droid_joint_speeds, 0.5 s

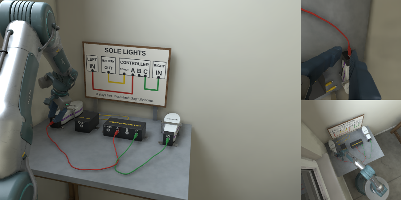R joints -15 38 89 35 40 15, 664 259 85, 19 42 -89, 38 80 46, 25. Torso joints 133. Base. Camera -212 -285 521, 94 9 -34, 12 -99 6

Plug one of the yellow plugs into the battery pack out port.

[-0.01, 0.09, -0.21, -0.75, -0.27, 1.71, 0.66, 0.000, 0.000, 0.000, 0.000]
